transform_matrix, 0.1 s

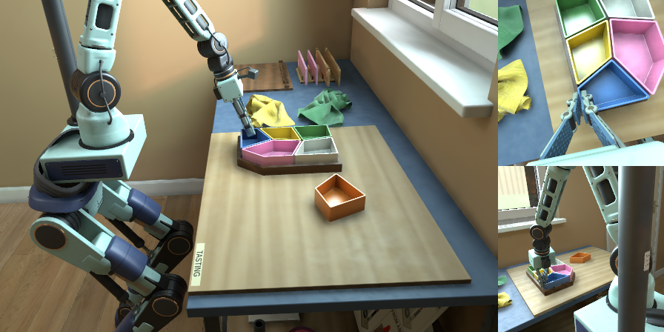R 429 132 63, 33 -2 -94, -1 -100 2, 3. Base. Camera 435 -1119 642, -1 87 -49, 100 -2 -5
matrix: 0.945 -0.007 0.328 0.429 -0.002 -1.000 -0.017 0.132 0.328 0.016 -0.945 0.063; gripper: 0.003
base: 0.000 0.000 0.000

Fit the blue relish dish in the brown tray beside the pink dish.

gripper: 0.019
